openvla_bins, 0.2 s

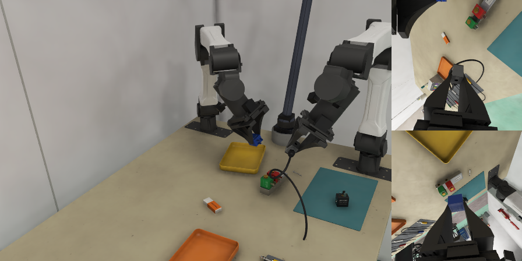R 166 20 1085, 60 78 20, 68 -62 38, 28. L 240 38 920, -52 78 34, 83 56 -2, 20. Camera 648, -6 -90 -43

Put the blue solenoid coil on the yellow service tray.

128 116 147 118 130 147 62 130 156 127 105 132 97 35
